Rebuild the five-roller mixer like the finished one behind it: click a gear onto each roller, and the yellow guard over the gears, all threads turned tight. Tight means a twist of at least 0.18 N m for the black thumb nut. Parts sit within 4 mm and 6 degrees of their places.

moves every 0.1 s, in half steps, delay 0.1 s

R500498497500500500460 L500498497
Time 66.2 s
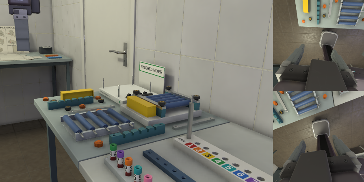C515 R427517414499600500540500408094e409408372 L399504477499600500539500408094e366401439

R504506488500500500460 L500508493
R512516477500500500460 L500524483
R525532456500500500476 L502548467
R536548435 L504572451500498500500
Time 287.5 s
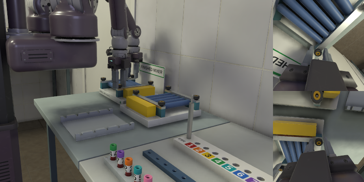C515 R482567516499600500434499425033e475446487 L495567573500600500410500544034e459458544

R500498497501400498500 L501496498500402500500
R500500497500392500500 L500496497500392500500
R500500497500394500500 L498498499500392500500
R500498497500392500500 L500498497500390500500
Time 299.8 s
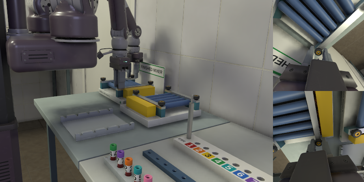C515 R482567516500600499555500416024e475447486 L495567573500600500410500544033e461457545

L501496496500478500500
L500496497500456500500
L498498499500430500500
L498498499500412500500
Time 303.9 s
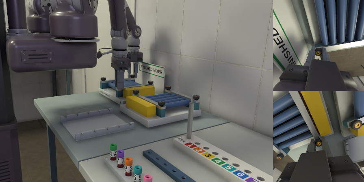C515 R482567516500600500534500406025e475447486 L495567573500600499401500483024e461457545

hold
R500498500501502498500
hold
L500496497500502500500
R500498500500506500500 L500496497500504500500
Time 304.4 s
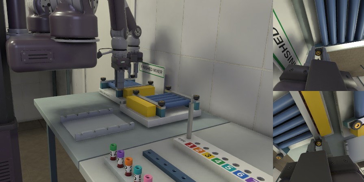C515 R482567516500600500534500406025e475447486 L495567573500600499402500483024e461457545

R500498500500516500500 L500496497500516500500
R500498500503528500500 L500496497500528500500
R498498499503538500500 L500496497501536498500
R498498499500542500500 L500496497501540498500
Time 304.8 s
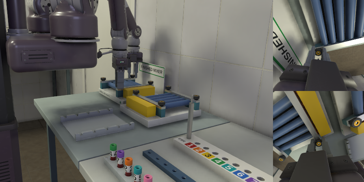C515 R483567516500600500522500402025e475447486 L495567573500600499400500496024e461457545

R498498499500542500500 L500496497500542500500
R498498499500542500500 L501496498500542500500
R498498499503544500500 L501496498501540498500
R500498500503542500500 L501496498501540498500
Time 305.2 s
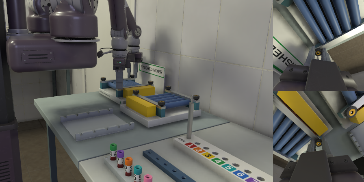C515 R482567516500600499497499400024e475447486 L495567573500600499402500521024e461457545

R500498500500538500500 L501496498500538500500
R500498500500534500500 L501498498500532500500
R500498500502528501500 L501498498501524498500
R500498500502520501500 L501498498501516498500
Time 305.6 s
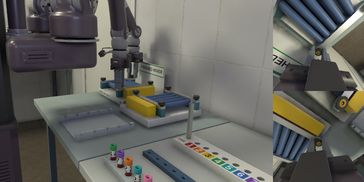C515 R482567516500600499470500405025e475447486 L495567573500600499412500547025e461457545

R500498500501514498500 L500498497500510500500
hold
hold
hold
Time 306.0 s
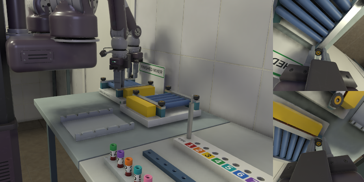C515 R482567516501600500464500407025e475447486 L495567573500600500415500552025e461457545

R500496500502504501511 L500496497500500500511
hold
R500494497500502500500 L500494497
L500494497
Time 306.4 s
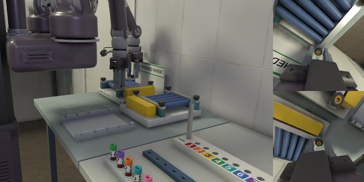C515 R483567516500600500463500407036e475447486 L496566573500600500415500552036e461456545

hold
R500498497
hold
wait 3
L498498496
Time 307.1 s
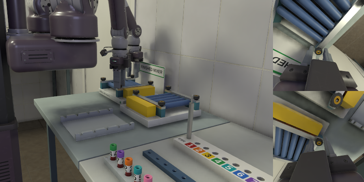C515 R483566516500600500463500407036e475447485 L496566573500600499415500552036e461456545

L498500496
hold
hold
hold
R500476497 L500478497
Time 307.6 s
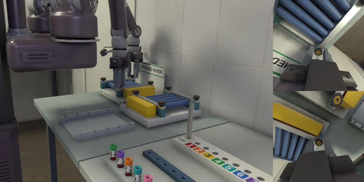C515 R483566516500600500463500407036e475447485 L495566573500600499415500552036e461456545

R500454493 L498456496501498498500
R509440474 L487440490500488500500
R520438453500500500524 L476434482500476500524
R534452423 L458442469500454500500
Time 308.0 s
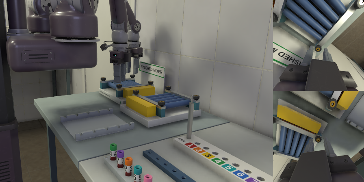C515 R484557513500600500463500407036e475437478 L494557572500600500412500547036e457447542

R546468397 L438456456500432500500
R553476385 L425464450499420502500
R555476379 L418466447499414502500
R556476377 L422468450500418503500
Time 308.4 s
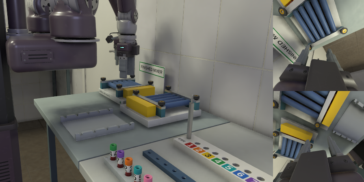C515 R493550494500600501463501407060e480429467 L482548565501600500400501505060e449437537

R555476374 L432472455499428502500
R554478380 L451480466499446502500
R549480390498500499500 L468488479499466502500
R537484416 L483494490499484502500
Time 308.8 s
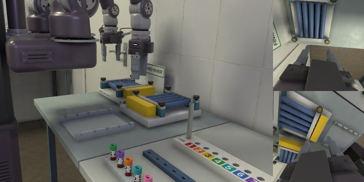C515 R506545466500600501463501407060e488422447 L467543555500600501412501452060e438428529

R526488442
R513494472
R504498491
hold
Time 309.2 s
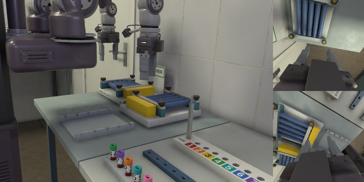C515 R511543456500600501463501407060e489420442 L466542554500600500414500448060e438427529

L498498499
hold
hold
hold
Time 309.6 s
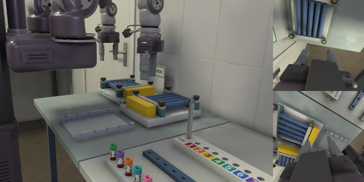C515 R511543456500600501463501407060e489420442 L466542554500600500414500448060e438427529

hold
hold
hold
hold
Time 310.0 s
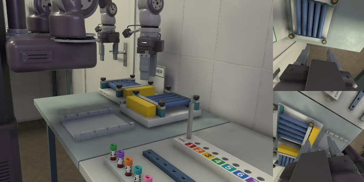C515 R511543456500600500463501407060e489420442 L466542554500600500414500448060e438427529

hold
hold
hold
hold
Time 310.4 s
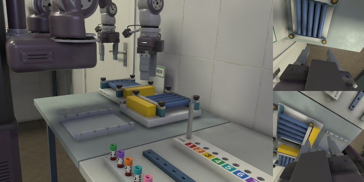C515 R511543455500600500463501407060e489420442 L466542554500600500414500448060e438427529

done
